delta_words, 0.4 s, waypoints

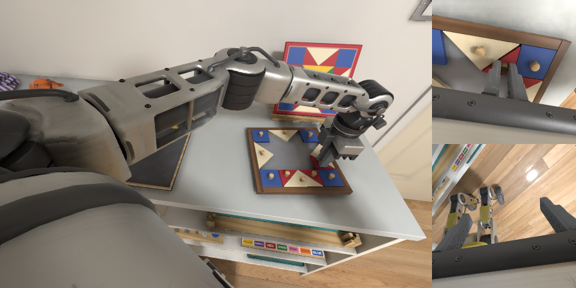R 377 195 -84, 0 100 0, 78 0 -63, 110. L 314 416 317, 0 100 0, -6 0 -100, 12. Base. Head 39 47. Camera 1254, 0 74 68, 100 0 0

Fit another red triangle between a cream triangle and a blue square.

R right 0 L right 2 down 4 tipaway 0 close 12 B500500500 E500500
